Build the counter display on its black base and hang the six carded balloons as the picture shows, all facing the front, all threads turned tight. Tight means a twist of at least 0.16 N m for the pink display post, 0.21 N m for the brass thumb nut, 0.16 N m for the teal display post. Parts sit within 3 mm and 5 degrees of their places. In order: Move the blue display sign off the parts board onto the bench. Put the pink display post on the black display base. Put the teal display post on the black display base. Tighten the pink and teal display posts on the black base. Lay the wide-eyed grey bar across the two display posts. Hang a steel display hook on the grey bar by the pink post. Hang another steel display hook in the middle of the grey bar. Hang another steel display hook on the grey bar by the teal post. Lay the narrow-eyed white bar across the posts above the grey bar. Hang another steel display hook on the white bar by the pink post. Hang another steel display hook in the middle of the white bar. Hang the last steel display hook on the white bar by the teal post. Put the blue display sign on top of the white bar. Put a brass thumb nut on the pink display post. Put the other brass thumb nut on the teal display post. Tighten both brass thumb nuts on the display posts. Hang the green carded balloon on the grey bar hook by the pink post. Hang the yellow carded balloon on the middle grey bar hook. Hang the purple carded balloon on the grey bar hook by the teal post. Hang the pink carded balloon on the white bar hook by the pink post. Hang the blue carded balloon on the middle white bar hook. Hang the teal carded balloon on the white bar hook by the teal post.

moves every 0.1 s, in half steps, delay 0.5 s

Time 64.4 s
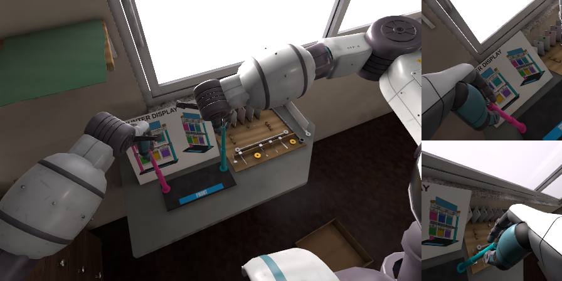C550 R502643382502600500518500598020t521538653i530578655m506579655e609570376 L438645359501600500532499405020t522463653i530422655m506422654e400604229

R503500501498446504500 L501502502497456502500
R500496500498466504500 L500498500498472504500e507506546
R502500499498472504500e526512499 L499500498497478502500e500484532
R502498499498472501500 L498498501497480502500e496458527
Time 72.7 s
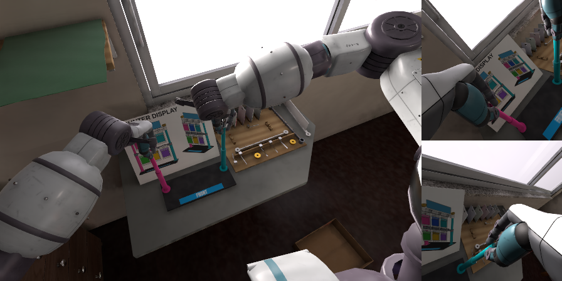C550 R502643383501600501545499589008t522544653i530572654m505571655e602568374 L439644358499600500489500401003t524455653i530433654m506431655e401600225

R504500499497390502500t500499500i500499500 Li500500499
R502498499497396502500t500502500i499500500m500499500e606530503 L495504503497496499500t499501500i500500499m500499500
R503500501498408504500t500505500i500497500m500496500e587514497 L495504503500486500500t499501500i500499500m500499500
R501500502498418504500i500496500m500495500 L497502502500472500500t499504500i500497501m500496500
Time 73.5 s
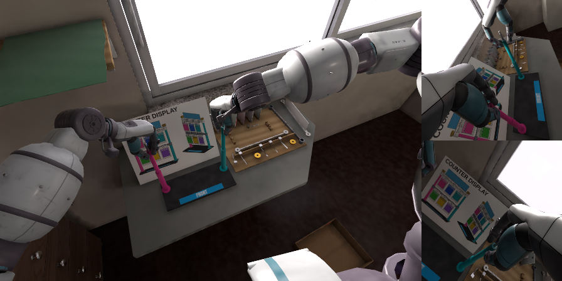C550 R503643382503600501433501574019t522539653i530579654m506578655e636570376 L439644358500600500441500419006t525457653i531431654m506430655e400600229

R502500503497444502500i500496500m500500499e505570511 L503500501500458500500i500501500
R501500502497468502500t499503499i500499500m500498499 L503500501501442502500
Rt500511497i500496498m500498498 L503500501499428503500t500499500i500502500
R500498500500514500500t502516496i499492497m500496499 L503498501499424503500
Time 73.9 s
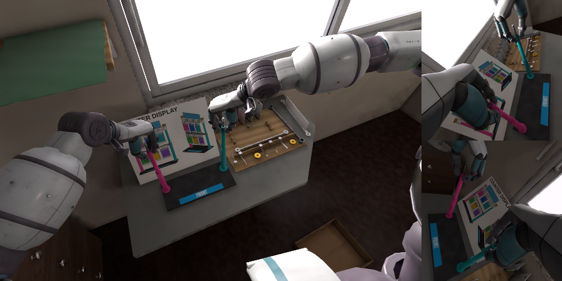C550 R503643382502600501405501530009t522544653i530574654m506572655e643575377 L438644358500600500462500408022t523464653i530422654m506422655e400599226

R499500498500542500500t501512496i499493497 L501498502501426502500
R497500499500562500500 L501500502501428502500
R497500499500572500500e491494501 L501502502498428501500t500498500i500502500m500503499e494506559
R497500499502578499500t502513496i500492497m501496498e482542510 L501502502498422501500t500496500i500505500m500506499
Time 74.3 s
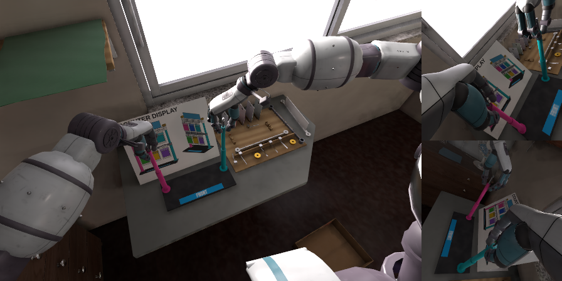C550 R503643383500600500400500499008t522543653i530572655m506570654e644584378 L439645359500600500496500400020t521462653i530422654m506422655e401599225

R497500499502584499500t502515496i500491497m501495498e465540512 L501498504497418502500t500496500i500505500m500506500
R496500501502590499500t503516495i500490497 L502500503497410502500t500496500i500505500m500505500
R494500499503596498500 L499500503497402502500t500501500i500505500m500505500
R494500499503604498500t502515495e400472502 L498500501495414503500i500505500m500505500
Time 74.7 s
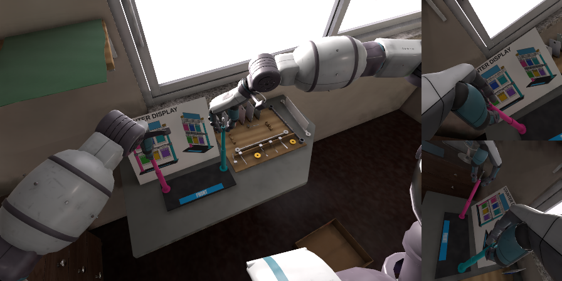C550 R504643382501600500404501529005t521545653i530572654m505569655e643579377 L439644359501600501547500412020t521462653i530422655m506422655e400601233

R496502501503610498500 L499502503495450503500i500506500m501500500
R497502502502614496500e377476493 L501502502495498503500t501494499i500503499m500501499
R496502501501616494500 L503502498497548502500t501488497i500505497m500503498
R496500501503600493500 L502502496497582499500t501485496i499507496m500505498
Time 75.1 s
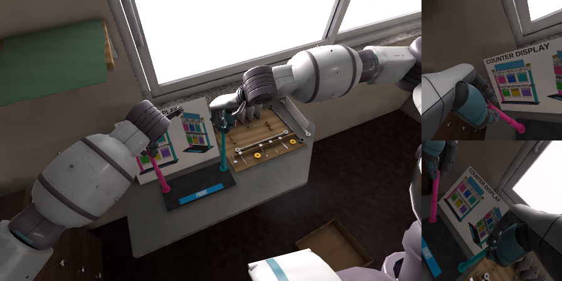C550 R503643382500600499438501579004t522546653i531571654m506569655e633583379 L439644359502600501589499454010t521458653i530428655m506429655e401603252

R497500499501558494500 L499502496500596500500t501486495i499508496m501506497
R502504511496526493500t502514495m500493497 L507500496508606502500t500484495m501504498
L509500492519612504500
Re461396471 L502500489527600504500e502484381
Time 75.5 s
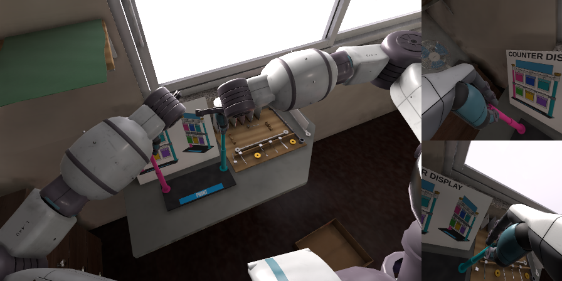C550 R503643383499600499511501599004t522545653i531571654m506569655e611580379 L439644360500600500597500477007t522458653i530432655m506430655e401604257

Ri499493497m501496498 L498500494518558502500t500487496e502484414
hold
Rt502514495i499494497m501496498
Rt501512496i499494498 L497500502504502499500
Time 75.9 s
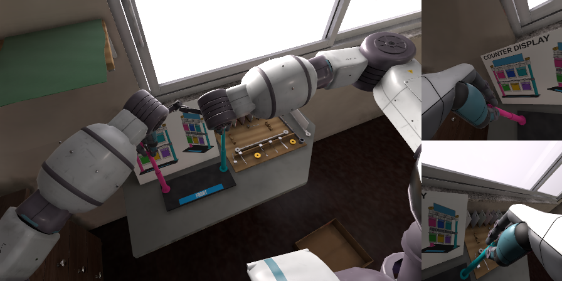C550 R502644382495599509538494592003t522547653i531571655m506570655e606581378 L439644360504599489574489434004t523456653i530434653m506431654e400603248

Rt501513496
Rt501515495i499493498
Rt502516495 L496500501500514500500
L497500502500544500500
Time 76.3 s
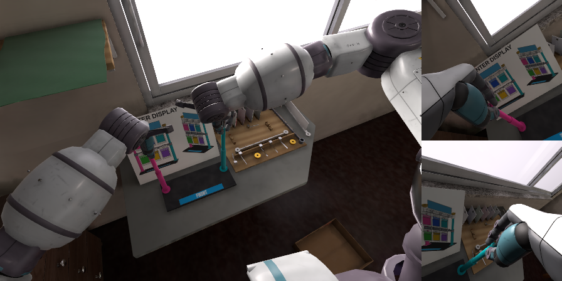C550 R502644383500600502545499589003t521546653i531570654m506569655e601567374 L439644359500600498538499407003t525455653i530433653m506431654e400600231

L496500501502570499500
L494500499502580499500
L494500499501580497500
L494500502501578497500t497487496i500508497
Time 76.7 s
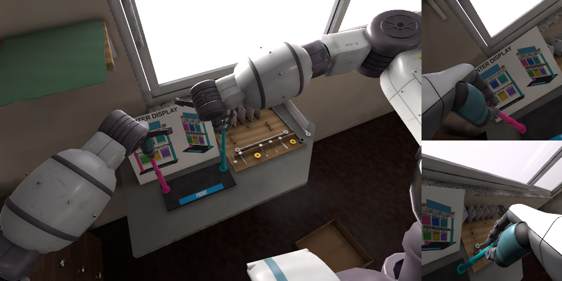C550 R502644383501600501546499589004t521546653i530570654m506569654e601567374 L439644359500600500537500407003t525455653i530433653m506431654e400600229

L492500503501580497500
L492500503502574499500
L493500504501546497500
L495500503501518497500
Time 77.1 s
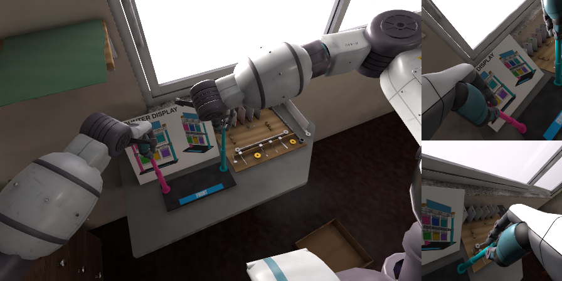C550 R502644383501600500546499589004t522546653i530571654m506570655e601567374 L439644358499600499497499400003t525455652i530433653m506431654e401599225

hold
hold
Rt501511497i499494498m500496499 Lt497492497i499506498m500504498
Rt500503499i500498499m500499499 L498498504500498500500t499498499i500502499m500501499
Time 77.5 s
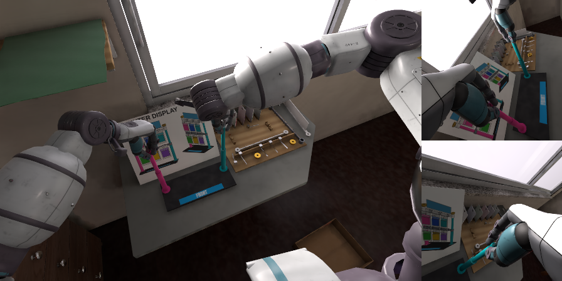C550 R502644383501600501546499589004t522546653i530571654m506570655e601567374 L439645358499600500442500419003t525455653i530433653m506431654e400600229

Rt500499500i500501500m500501500 Lt500501500i500499500m500499500
R502500499499494498500 L498498504500494500500
R502500499499466498500i500501500m500501500 L498500504500468500500i500499500m500499500
R502500499498438501500t500499500i500502500m500502500 L499500503500440500500t499500500i500499500m500499500
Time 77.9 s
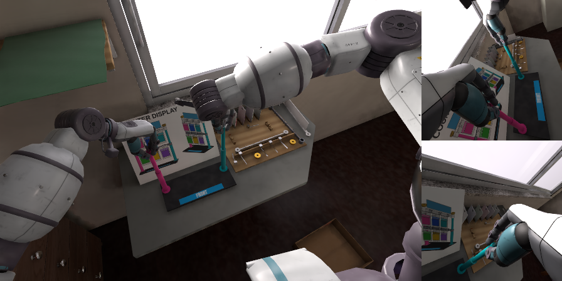C550 R502644383501600501546499589004t522546653i530571654m506570655e601567374 L439645358500600500439500420003t525455653i530432654m506431654e400600229

R504500499498424501500t500497500i500504500m500504500 L501500502500424500500t499503500i500497500m500496500
R503500498498420501500t499494500i500506500m501508500e586502509 L502500503501420502500t497505500i499493500m500494500
R502500499498418501500t499494499i499504500 L501502504501420502500t496505500i499492500m500494500
R502500499499418503500t500496500m500503500e590508504 L499502503500420500500t496504500i499495501
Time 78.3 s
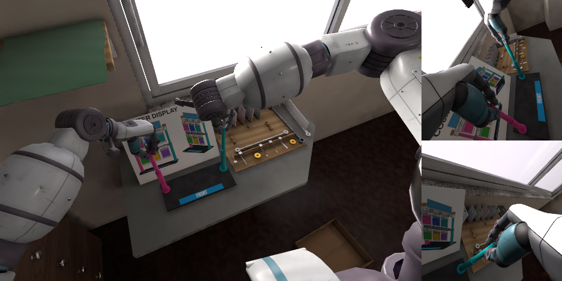C550 R502644383501600500538499593007t522544653i531572654m505571655e603567375 L438644358500600499447500415007t526457653i531430654m506430654e400600228

R504500499499414503500t500499500 L501502502498416501500t498501500
R504498499499412503500t500500501 L504500502499412503500t499499500i500499500e493508558
R506498501497414502500t500503500i500497500m500496500e575514497 L504500502499414503500t500495500i500503500m500503500
R504500502497420502500t500505500i500496500m500495500e564510495 L501498504499420503500t500495500i500505500m500504500e498508583
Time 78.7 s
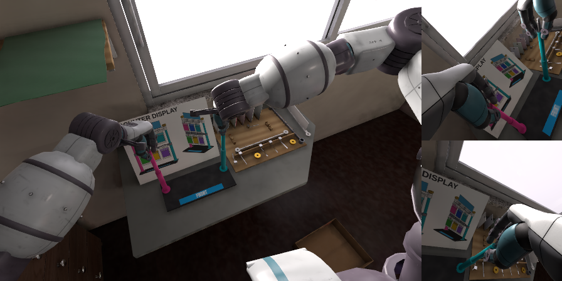C550 R502643382502600500484500599018t521539653i530578654m506578655e619567376 L439644359500600500499500400017t523462653i530424654m506424654e401599225

R503502501498422504500t500505500i500496500m500495500 L501504502497424502500t500495500m500504500
R500498500498424504500t500504500i500496500m500494500 L499500503497428502500t500498500i500506500m500504500
R502498503497428502500t500504500i500496500m500494500e528540505 L501500502497430502500t500501500i500506500m500504501
R502500503497432502500t500499500i500496500m500494500 L499500503494432502500t500501500i500506500m500504501
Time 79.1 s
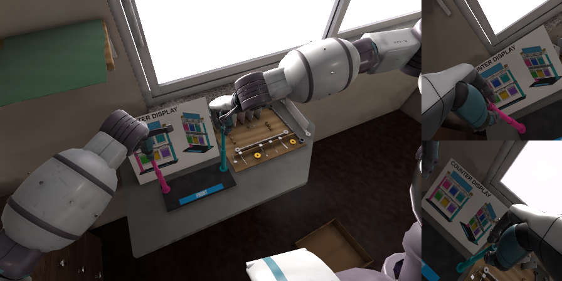C550 R503643382502600501431501572019t521538653i530577654m506577655e635570377 L439644359501600501556500417019t521462653i530422654m506423654e400601234

R501500502497438502500t500499500i501500500m500494500e502534506 L501500502494438502500i500506500m500505500
R501502502498460501500t500507498i500496498m500499499 L501504502494462502500t501495499i500502499m500501499
R500500500500490500500t501514496i500492497m500499498 L502502499497492502500t501489497i500505497m500503497
R501500497500528500500t501518494i499489496m501497497e503466493 L502502496498528501500t502483495i500507496m500505497
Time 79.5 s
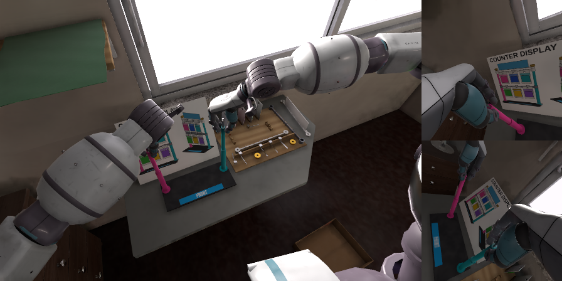C550 R503643382502600501404501527009t522543653i530573655m506570655e643575377 L439644359501600502590500456011t521460654i530429655m506428654e400603250

R501498497500552500500 L502502496498554501500t501487496
R498498497500564500500i499489496 L499500496499566498500t500491497i500503499
R496498498500568500500e482440488 L499502496499568498500t499490497i499503499
R494498499503570501500m500496498 L498502497501570497500t498488496i499504498m501506497
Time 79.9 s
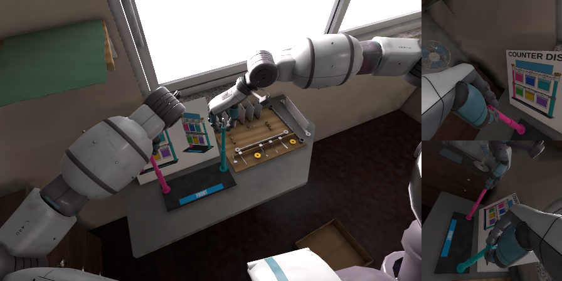C550 R503643383501600500400501500006t522543653i530572654m506567654e643580378 L439644360500600501599500483006t521458653i530435654m506429655e402604260

R496498498503572501500t504515495 L498502497502572499500t498487496i499505498
R494498499502574499500e446466495 L498502497502576499500m501506497
R496498501502580499500 L495502496501584497500
R493498500502586496500e413464493 L493502497502588496500
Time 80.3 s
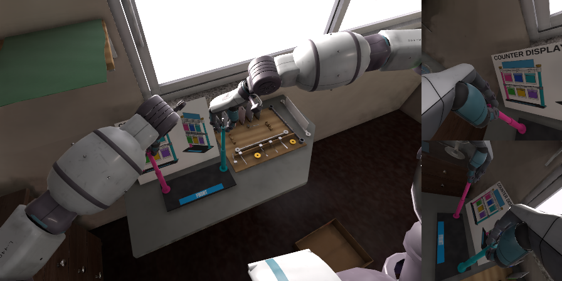C550 R503644382501600499409501540004t520545653i530572654m506567654e641568375 L439644360500600499583500445002t524456652i530437653m505430654e400603248

R493498500502586496500 L493502497502586496500
R494498502502584496500e406472489 L492500498502582496500
R496500501502580496500 L492500498502582496500t497487495
R496500501502580496500e409486487 L490500500502582496500
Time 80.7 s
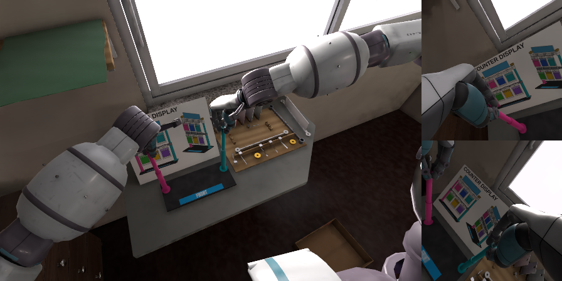C550 R503644382500600499436501577004t520545653i530571654m506567654e635563375 L440644359499600499550500413001t523455652i529437652m506430654e400601236

R496500501501580497500 L490500500501580497500
R496500501499574496500t504512497i499492498m500497499 L491500501502574499500t497490497i500504498m500505498
R497500499499548496500t501504499i500497499m500499500 L492500503501548497500t499497499i500502499m500502499
R497500499t500499500i500500499m500501500 L492500503499520498500t500501500i499500500m501500500
